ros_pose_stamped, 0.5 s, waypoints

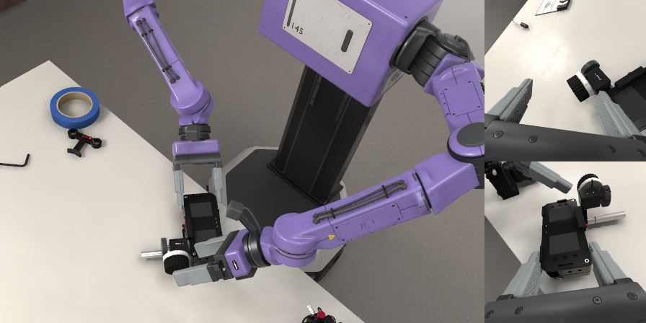R 514 25 814, 53 66 -53, 78 -62 0, 70. L 653 133 866, 51 -62 -59, -85 -26 -46, 94. Camera 1054 417 1840, -53 -30 -79, -65 75 14
right_pose: {position: {x: 0.5135, y: 0.0246, z: 0.8143}, orientation: {x: -0.788, y: -0.380, z: -0.435, w: 0.211}}
right_gripper: {position: 0.0698}
left_pose: {position: {x: 0.6534, y: 0.1333, z: 0.8659}, orientation: {x: 0.654, y: -0.607, z: 0.447, w: 0.062}}
left_gripper: {position: 0.0940}

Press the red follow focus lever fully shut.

right_pose: {position: {x: 0.5140, y: 0.0249, z: 0.8141}, orientation: {x: -0.790, y: -0.377, z: -0.437, w: 0.208}}
right_gripper: {position: 0.0594}
left_pose: {position: {x: 0.6637, y: 0.1401, z: 0.8559}, orientation: {x: 0.478, y: -0.717, z: 0.506, w: 0.037}}
